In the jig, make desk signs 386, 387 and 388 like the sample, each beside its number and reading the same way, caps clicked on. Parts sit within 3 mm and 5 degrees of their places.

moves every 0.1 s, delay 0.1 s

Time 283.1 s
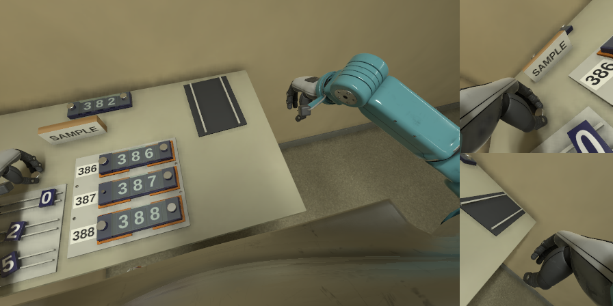C562 R540613342500600500475500597030t515524624i521569626m504569625e603581276 L361633304499600502525502403015t515467624i521437625m504436625e388590211

L500497500t500496499
L500491500
L500483500
L509479498
L524482494e506504492
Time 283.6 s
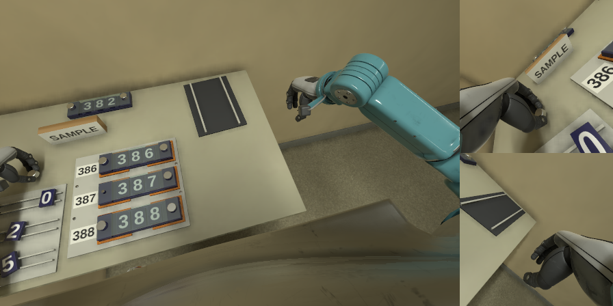C562 R540613342500600500475500597030t515524624i521569626m504569625e604581276 L361628304499600502525502403015t515468624i521438625m504437625e387589211

L540484490
L554484487
L560484485t500494499
L562487485t500493498i500504499
L563491485
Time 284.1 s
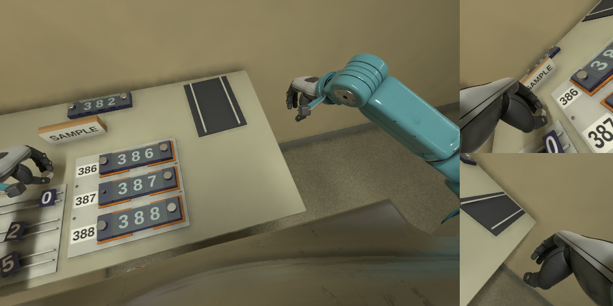C562 R540613342500600500475500597030t515524624i521569626m504569625e603581276 L386619298499600502525503403015t515468624i521438625m504437625e395594204

L563495485m500503499
L555499486
L541503490
L525507494
L511510497
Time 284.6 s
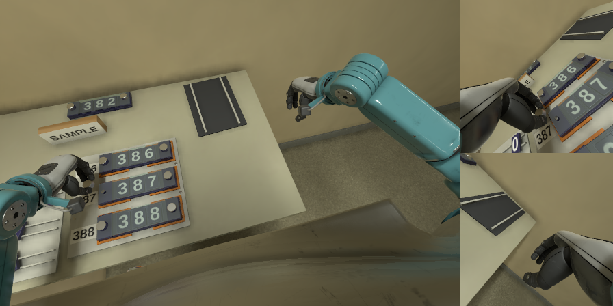C562 R540613342500600500475500597030t515524624i521569626m504569625e603581276 L413618291499600502525503403015t515467624i521438625m504437625e406600201

L503509499500500499500t499495499
L500506500t499496499i500503500
hold
Lt500495499
hold
